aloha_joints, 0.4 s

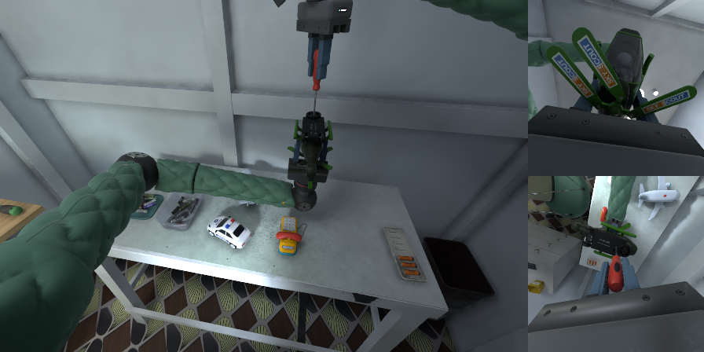R joints 110 29 -79 103 111 -108 136, 669 -18 561, 0 -6 -100, 84 55 -3, 22. L joints 73 26 -99 106 -111 -102 96, 651 -29 398, 0 1 100, -1 100 -1, 57. Torso joints 664. Base. Head 9 39. Camera 150 14 684, 76 13 -64, 16 -99 0
[1.271, 0.457, -1.735, 1.848, -1.929, -1.781, 1.681, 0.52, 1.914, 0.501, -1.386, 1.806, 1.936, -1.882, 2.369, 0.20, 0.664, 0.000, 0.000, 0.000, 0.164, 0.681]

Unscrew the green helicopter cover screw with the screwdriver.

[1.271, 0.457, -1.735, 1.847, -1.928, -1.781, 1.682, 0.43, 1.863, 0.497, -1.333, 1.814, 1.904, -1.921, 1.747, 0.00, 0.665, 0.000, 0.000, 0.000, 0.165, 0.680]
